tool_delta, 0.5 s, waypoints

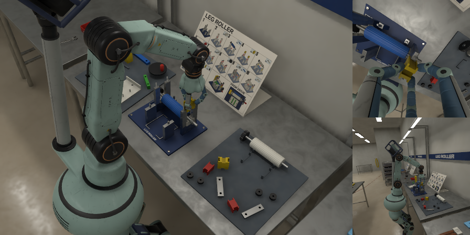R 57 1032 982, -2 100 1, 66 2 -75, 29, tips 0 -24 147, 19 11 145, -18 11 146. Base. Camera 2076, 0 75 66, 100 0 0

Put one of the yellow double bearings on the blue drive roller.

R501501560500500500485t500507498i498496499m501495499
